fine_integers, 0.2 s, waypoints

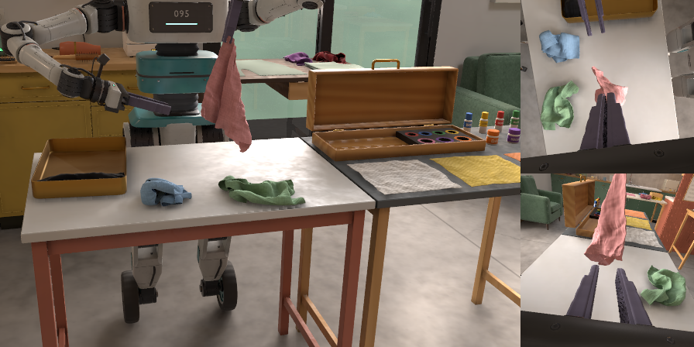R 462 -100 199, -7 95 -31, 100 7 0, 27. L 447 82 389, 0 -24 -97, -100 -1 1, 2. Base. Camera 2111 -300 618, -90 27 -35, 27 96 3
46228,-9981,19910,-13807,-14778,-9985,2693,44749,8228,38900,21076,-20785,2474,199,0,0,0

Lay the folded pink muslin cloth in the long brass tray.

47695,-8142,19880,-12846,-15008,-9627,2693,44695,8225,38890,21063,-20790,2478,386,3,5,1
